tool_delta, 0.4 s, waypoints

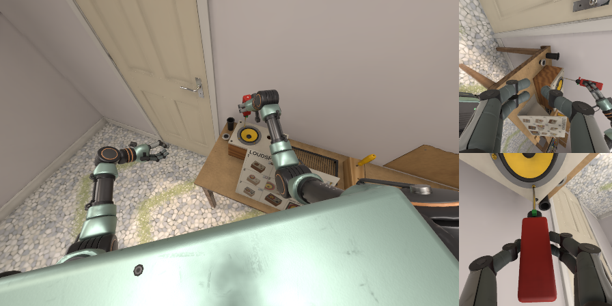R 95 574 625, -21 75 63, -95 0 -31, 35, tips 0 -26 145, 12 26 146, -12 26 146. L -315 640 400, 58 61 54, 44 -79 42, 17, tips 0 17 145, 12 -16 147, -12 -17 147. Base. Camera 1670, 0 86 51, 100 0 0

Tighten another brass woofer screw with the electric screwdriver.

R509500507500502500485t500537481i500470489m500470489 L501500501500500500499t500500500i500500500m500500500 B500500500
